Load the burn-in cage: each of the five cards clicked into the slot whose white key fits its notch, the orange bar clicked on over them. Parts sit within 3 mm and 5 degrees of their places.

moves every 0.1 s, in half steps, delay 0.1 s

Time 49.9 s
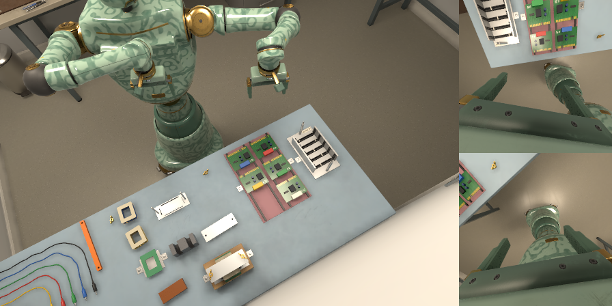C565 R421729413500600500400500490110e353672390 L522728411500600500401500489110e542702473

hold
B501502501
B503508505
L502500501 B505517511
R504500500 B508526517
L506502501 B510533522
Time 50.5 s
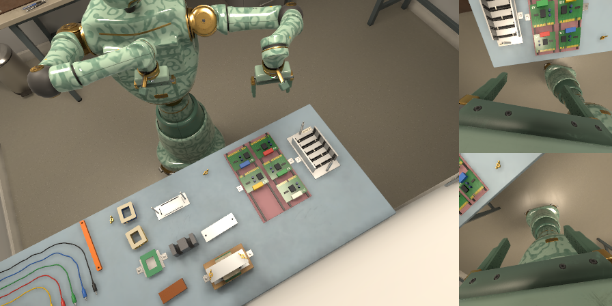C565 R429729413500600500401500487110e362672388 L530728413501600500401501486110e549702476

B512541526
B514547530
B516553534
B517557537
B518561539
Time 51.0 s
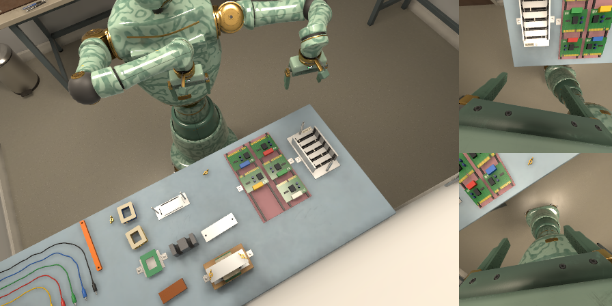C565 R458729412500600500403500478110e389672381 L559728422500600500403500476110e568702485

B518563540
B518564540
B518564541
B518562540
B517559538
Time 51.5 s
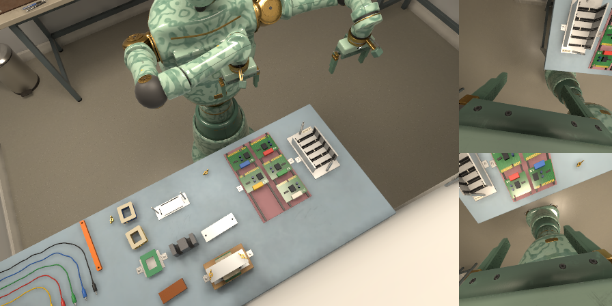C565 R502729416500600500407500464110e437672376 L600728440500600500407500463110e599702504

B517555535
B515549532
B513544528
B511537524
B509529518
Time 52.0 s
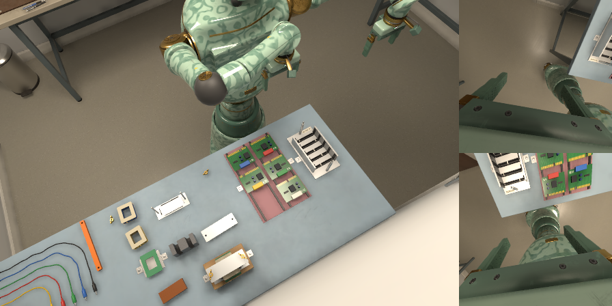C565 R536729424500600500412500453110e478672377 L630728460500600500412500452110e623702524

B507521513
B504512508
hold
hold
hold
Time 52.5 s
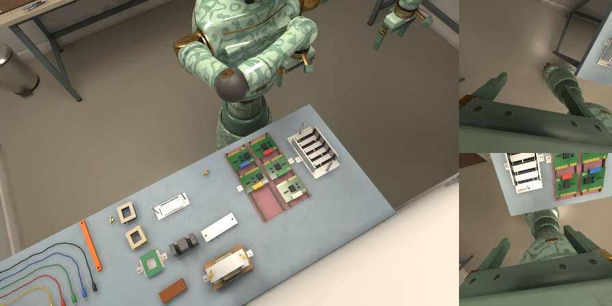C565 R545729427500600500413500450110e493672378 L639728466500600500414500449110e631702531

hold
hold
hold
hold
R495502498508508501500 L497498503499498502500
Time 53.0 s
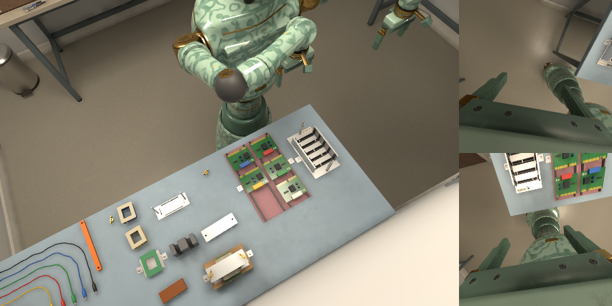C565 R545729427500600500413500450110e493672378 L639728466500600500414500449110e631702531

R492504492517516506496 L496498505498498504495
R488508488529526509500 L493500506498496505500
R485510485538534513500 L489500504497494507495
R482512481548544515500 L488500503496492509500
R482510477554550517497 L486500502494492508497
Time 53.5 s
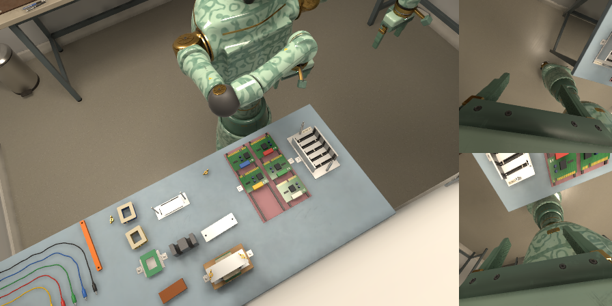C565 R543731424495597524405502470106e487680372 L637728467496600498416495446101e630699534

R483510475555552520500 L487502501491490509500
R485506474554552522500 L487504499491490511497
R490504474556550523500 L488508497488490512500
R493502473554550522496 L488510492488492512496
R494500469555552524500 L488512488486492511500
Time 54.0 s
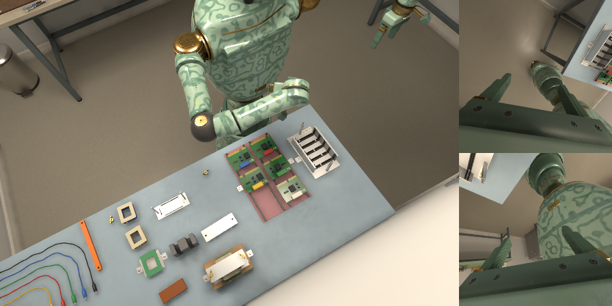C565 R539733417501573568402488514099e471702363 L634729466487599489422483440091e626693540

R498498466555552524500 L485514485485492513497
R502498461554552526500 L485516480483492514500
R505498460554550526497 L485518474483494514497
R508500458556550527500 L483520464482496516500
R510500454555548529500 L482522452481496518497
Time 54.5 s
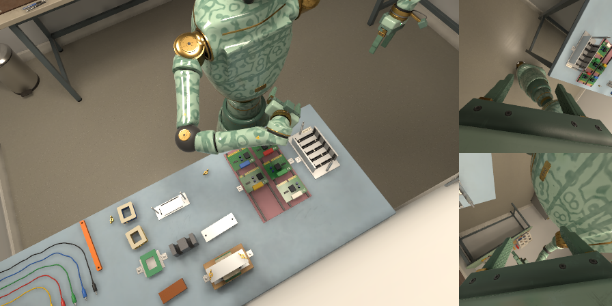C565 R539733407529533590426448543096e452723364 L630734460474593473430463439085e624691543

R514500449553548528500 L480522441478498519500
R515502446553548528496 L477522433478500519496
R518506440555550529500 L474520430481502518500
R520506436557548530500 L473516427484504517497
R522508435557548530500 L474510425486508516500
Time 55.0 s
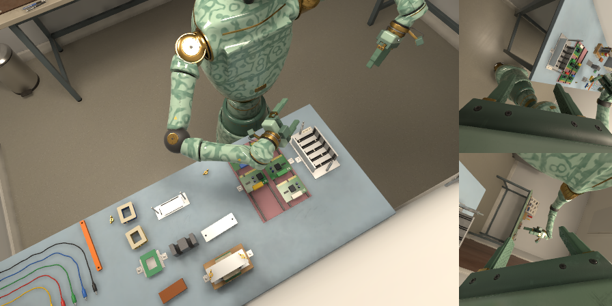C565 R543734394559505581459416535092e442731368 L625739445461583459437444447075e628698538

R524512432554548531497 L473506427487508514497
R523516429554546531500 L470502430488508512500
R521518428555546529500 L467498431489510510496
R521522428557548530500e474502510 L463496431492510508500
R520526426557546530496 L462496433492510508497
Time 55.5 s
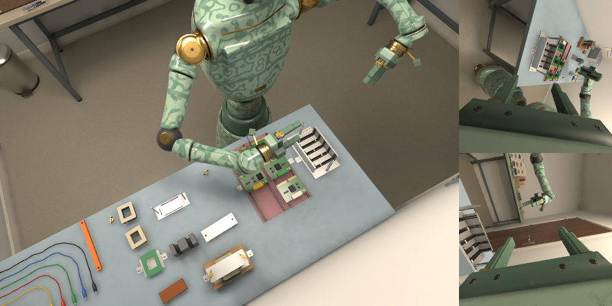C565 R549738374590492544495400493089e432737373 L616741424447572456440431459068e635713518

R516530426555546529500 L458494437493510506500
R513534427556548527500 L455496438495510506497
R508538429556548527500 L453494439496510505500
R501542433557548525497 L452494441497510503497
R495544437557550525500 L448494444497510501500
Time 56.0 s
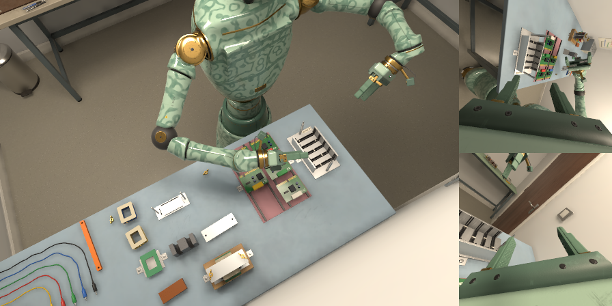C565 R552748355600504502505417444082e429734373 L605740408440568458440427468059e635721500

R490548443555550524500 L447494446499512502496
R483552451553552524500 L447494448498512499500
R478554457555552524496 L444494449498512499497
R470554465554552526500 L446494450501512498500
R463552470553552528500 L446494450501516498497
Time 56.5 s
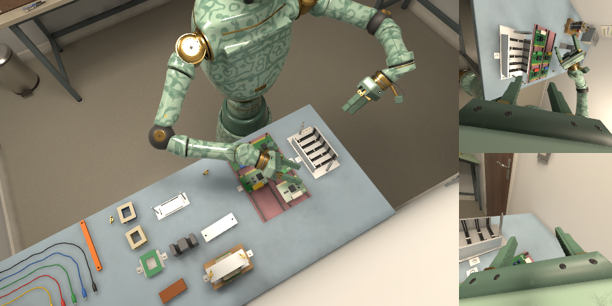C565 R549760343591529470488450415078e429730371 L592738395436568464437427474052e633723485

R455554478553552528500 L448494450502520495500
R447552485553550528497 L449494451503524493496
R440548493552550530500 L456494456504528491500
R435544499551552529500 L462494463504530491497
R430542506550554531500 L472494470504530491500
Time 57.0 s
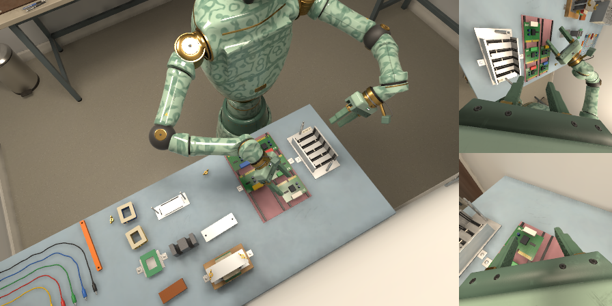C565 R534774338557570457450488414075e432724368 L579737382433573483428431488042e624719459

R429538512548552530496 L478494475504528491497
R432534516544548528500e514478489 L482494481504526491500
R437528518539546526500 L487494485503522493497
R444522517531538523500 L491494490503518493500
R456516515527530519497 L494496493502514495496
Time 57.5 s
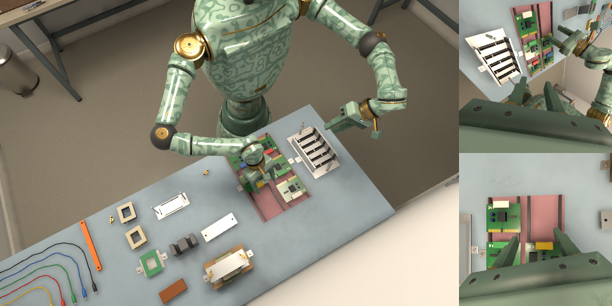C565 R518782342524592470421501438071e434720366 L575736377436577499423436501036e616713448

R466512513520524513500 L495496496502510496500
R478506510513518510500 L495498498502508496497
R486504507508510508500 L496498498501506498500
R489502504505506504496 L498498499501504498497
R494502504504504502500
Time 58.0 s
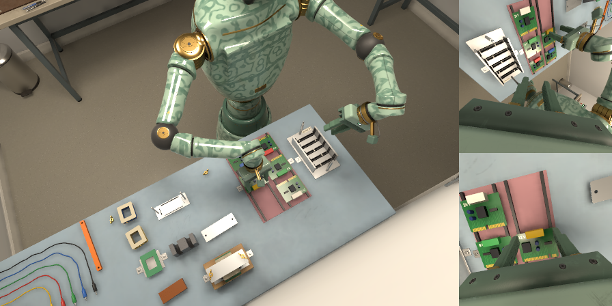C565 R511785344511598481412500452064e435718365 L574735375439579505422438507026e611709442

R497500503
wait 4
L499498502
hold
hold
hold
R503514503499500502500
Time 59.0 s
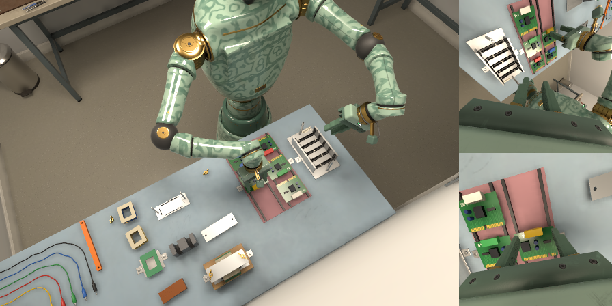C565 R511785345510598482412500453064e435718365 L574735375439579505421439507026e611709442

R508530508
R507538510
R504534506
R501524503
R502514501500500500500
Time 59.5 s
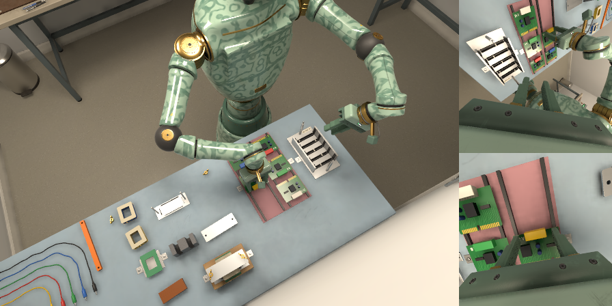C565 R512793346509598481412499453064e438722366 L574735375439579505421439507026e611709442

R502506501
hold
hold
R499498502500500500460
R499498502500500500460
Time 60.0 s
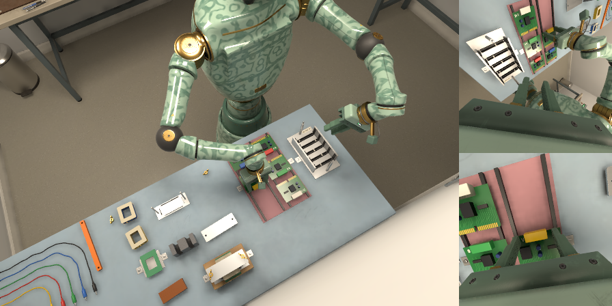C565 R512794346509598481412500453064e438723366 L574735375439579505421439507026e611709442

R500498500500500500460
R500498500500500500490
R500494500500500500490
R503472503499498497490 L497502501
R509446509496492494500 L495504502
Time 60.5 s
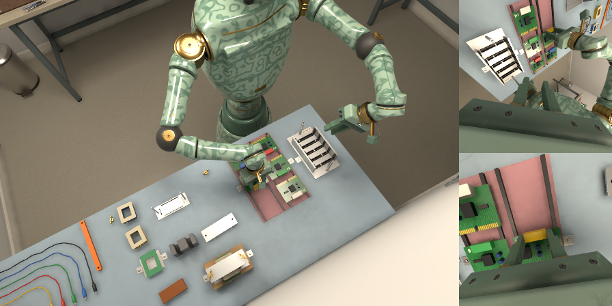C565 R513792346510598481412500453043e438722366 L574735375439579505421439507026e611709442

R521428516491484485500 L492508503
R530424522487476481500 L492508503
R540430529485472476500 L490510502
R545438531485472476500 L490510502
R549448533485472476500 L490510502
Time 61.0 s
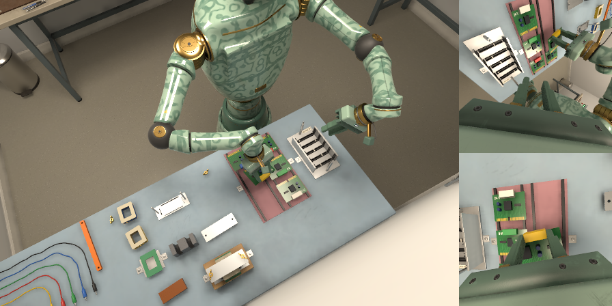C565 R521774352531592475424508436043e432717366 L572738376439579506421439507026e611711443

R551452534485472476500 L492510503
R553458534485472476500 L490510502
R552460536485472476500 L491510500
R554462537485472476500e504506500 L491510500
R554466537485472476500e506508501 L490510502
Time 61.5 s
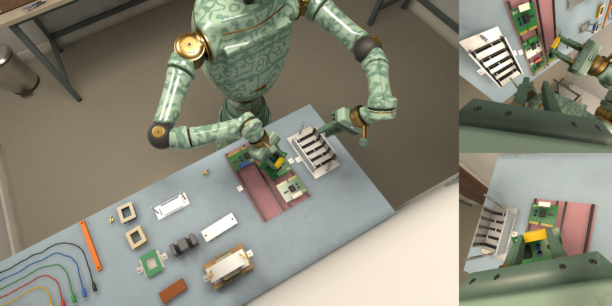C565 R534763360556579473444511418043e433719366 L569741376439579506421439507026e611713443

R556468536485472476500e511514500 L490510502
R556472536485472476500e513518501 L492510503
R556474536485472476500 L490510502
R554476537485472476500 L491510500
R554478537485472476500 L490510502
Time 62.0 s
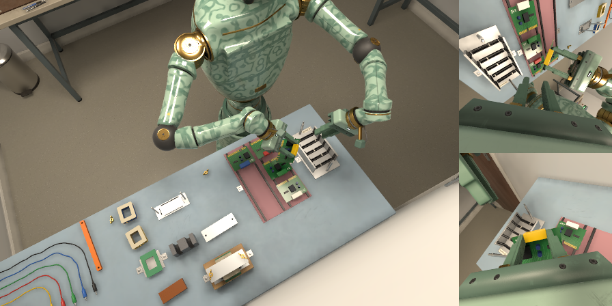C565 R548757369575563479466509406043e435722366 L567743376439579506421439507026e611715443

R553482534485472476500 L492510503
R544488528487476479500 L493508501
R534492522490480483500 L495506502
R522494514492486488500 L495504502
R514496508495492491500
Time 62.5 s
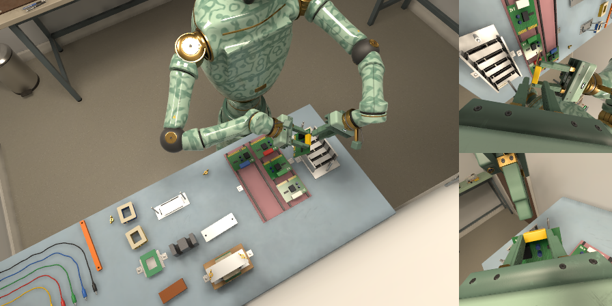C565 R559753376588546491489501401043e440728367 L565746376439579506421439507026e610717443

R506498505
L500500500
R499500502500500500500
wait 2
R500498500
L497500501
L494510504499498502500
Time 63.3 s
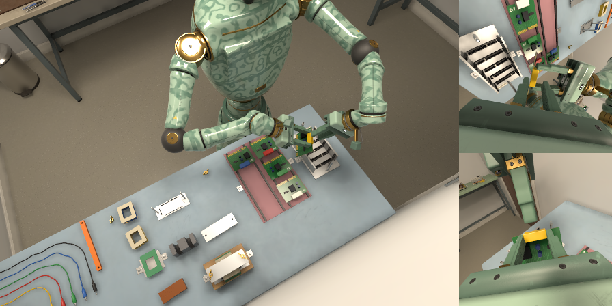C565 R560753377589544492491500400043e441729368 L565746376439579506421439507026e610717443

L489520506501498503500
L484524506
L483522503
L487514501
L493508501
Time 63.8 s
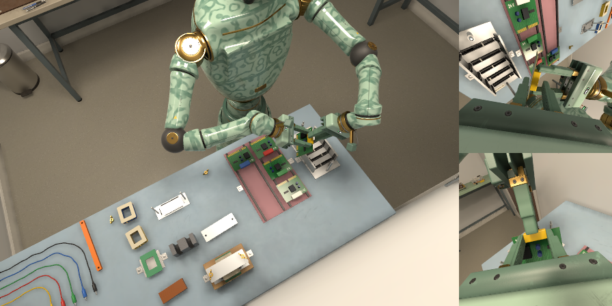C565 R560753377589544492491500400043e441729367 L563751377438578505422438506026e610721444

hold
L499500502
hold
L499498502500500500474
hold
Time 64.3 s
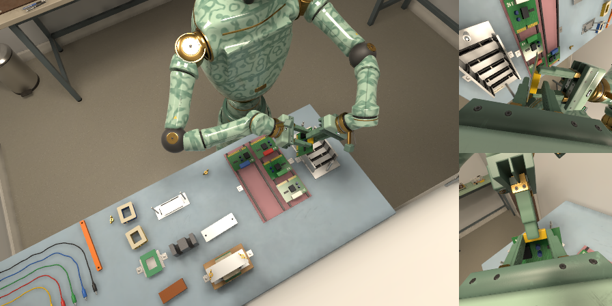C565 R560753377589544492491500400043e441729367 L562752377438578505422438506025e610721444

hold
hold
R500500500500500500515
hold
hold
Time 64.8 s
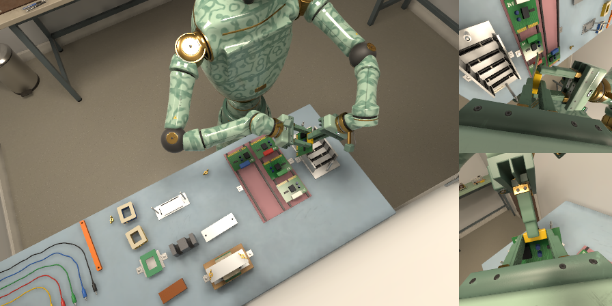C565 R560753376589544492491500400058e441729367 L562752377438578505422438506013e609721444

hold
R486494502500500500506 L501496503499502497500
R461484504 L500492504496510494500
R436478506503506503500 L499486508492518488500
R420482508508516512500 L500484511489526484500
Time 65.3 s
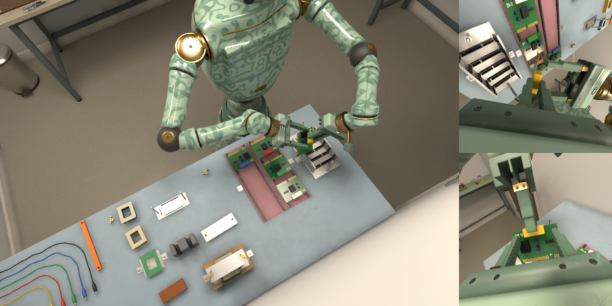C565 R555751377589544491490500400064e437728368 L562751378440580507421440511013e609721443

R419492510513524521500 L502482514488530482500
R429502508515526524500 L503482519488532482500
R442512507515528524500e486474498 L502484521487532481500
R452520505515528524500 L502486521487532481500
R458524505515528524500 L502486521488530482500
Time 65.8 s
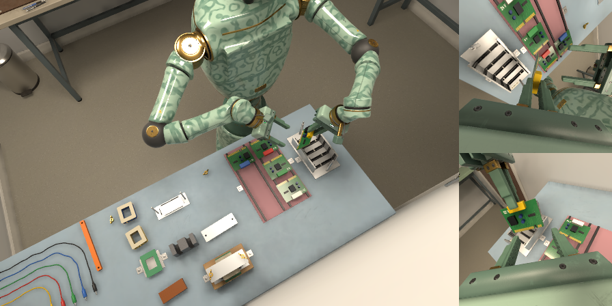C565 R536752379575563479466509406064e426721369 L562747382459591511419458541013e609714442

R463528505517528525500 L502486521488530482500
R467530505515528526500 L502488521488532482500
R472532505515528526500 L503488523488532482500
R474536504515528524500 L503492523488530482500
R477538503515528524500 L505494524487530481500
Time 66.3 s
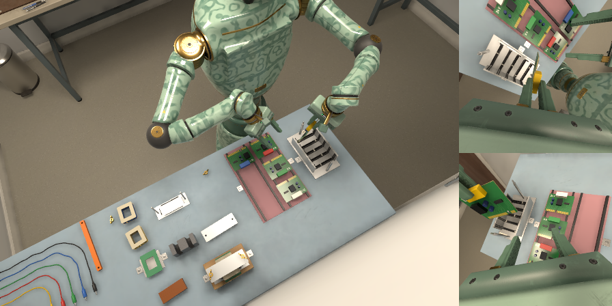C565 R528760380553580473442512420064e433719367 L563744388478597509428477566013e610710442

R481540504515528524500 L502496525488530482500
R484542506515528524500 L501498527489532480500
R487546505515528524500 L502504529489532480500
R489548504515528524500 L503512532488530482500e510512511
R493548506514526522500 L504528535490522487500e512530516
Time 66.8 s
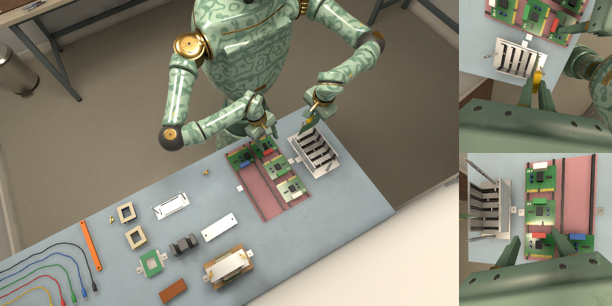C565 R524772381528593475421507439064e444720364 L564745395497600502447497585013e613709444

R497544507513522521500 L504552535496512494500e514546522
R499540506510518517500 L502562529e510554522
R500534504510516513500 L501558518
R501528503507512510500 L500544509
R503524503 L498534504
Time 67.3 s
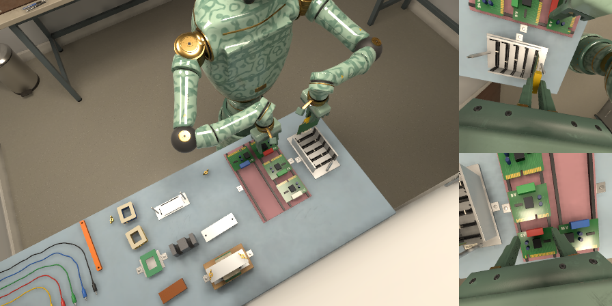C565 R524782382512598481412501452064e451722364 L564757400500600500452500588013e615719448

R505518504 L499520502
R503510503500500500500 L499510502
R501504503 L499504502
hold
hold
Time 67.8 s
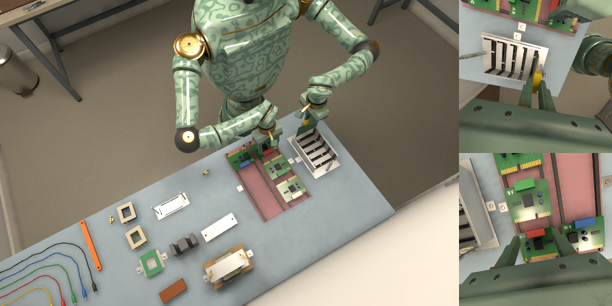C565 R525785382510598482412500453064e454724364 L564762401500600500452500588013e614724449

hold
R499510502 L501506498498500499500
R500520504 L499514497496500498500
R499528506500502500500 L499520497
R499528506 L500522500
R500528504 L499524502
